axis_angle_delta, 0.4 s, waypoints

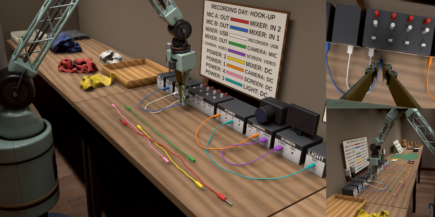R 752 29 55, 10 2 -99, 22 -98 0, 12. Base. Camera 106 -1404 686, 33 86 -40, 94 -35 1

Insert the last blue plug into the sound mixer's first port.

position: 0.5 0.2 -0.1; gripper: 0.3
base: 0.0 0.0 0.0
